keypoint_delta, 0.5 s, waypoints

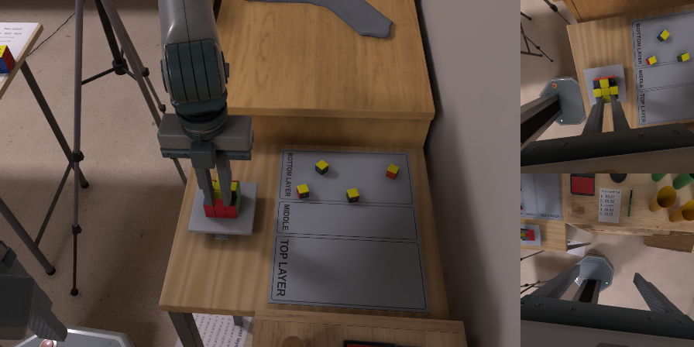R -213 406 102, 0 100 0, -17 0 -99, 128. L -102 655 497, 0 100 0, 100 0 -9, 17. Base. Camera 1603, -4 77 64, 100 5 0

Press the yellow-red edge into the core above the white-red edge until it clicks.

R502501500 L501500500514501499484500502 B500500500
